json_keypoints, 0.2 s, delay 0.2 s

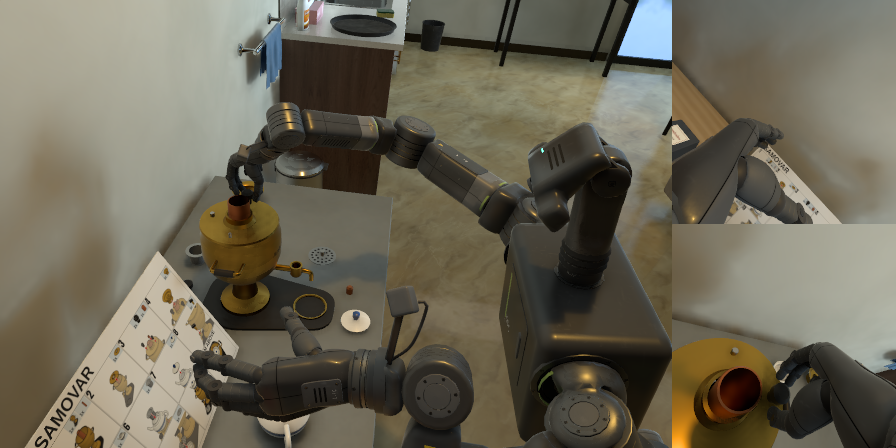R 658 -311 287, -1 0 -100, 88 -47 -1, 35, tips 15 22 124, 24 72 125, 6 71 125, -9 40 64, -21 40 56. L 491 242 465, 73 -64 -24, -66 -75 -1, 96, tips 15 12 123, 21 -106 124, 4 -106 125, -13 -107 122, -28 -104 102. Base. Camera 362 611 921, 8 -80 -60, -99 -14 6
{"right": {"points": [659.5, -310.4, 407.0, 634.3, -298.2, 287.2, 682.5, -323.8, 286.9], "thumb": [15.0, 21.7, 124.1], "index": [23.9, 71.8, 125.0], "middle": [5.8, 70.9, 125.1], "ring": [-9.5, 40.3, 63.9], "little": [-21.3, 39.5, 55.9]}, "left": {"points": [403.1, 318.5, 493.7, 452.9, 198.3, 464.9, 529.2, 285.7, 465.6], "thumb": [15.1, 12.0, 123.1], "index": [21.1, -105.6, 124.2], "middle": [4.0, -106.2, 125.3], "ring": [-12.6, -106.9, 121.5], "little": [-28.1, -104.4, 102.2]}, "base": [0.0, 0.0, 0.000]}

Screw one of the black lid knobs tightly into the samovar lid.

{"right": {"points": [660.1, -311.8, 407.2, 638.2, -319.2, 287.3, 681.0, -304.3, 287.1], "thumb": [15.0, 26.7, 124.1], "index": [23.9, 67.8, 124.9], "middle": [6.5, 64.5, 125.1], "ring": [-10.4, 40.1, 66.1], "little": [-21.3, 39.5, 59.5]}, "left": {"points": [403.5, 318.2, 493.2, 453.5, 198.0, 464.5, 529.6, 285.5, 465.1]}, "base": [0.1, -0.2, 0.000]}
